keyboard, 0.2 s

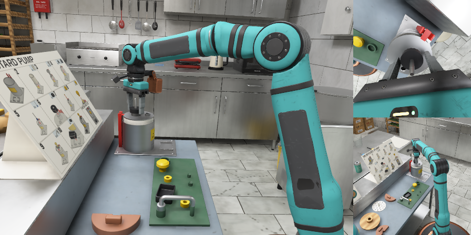R -157 294 998, 0 100 0, -73 0 68, 64. Camera 469, 2 31 95, 100 -5 0

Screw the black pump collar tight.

> a1 r1 q22
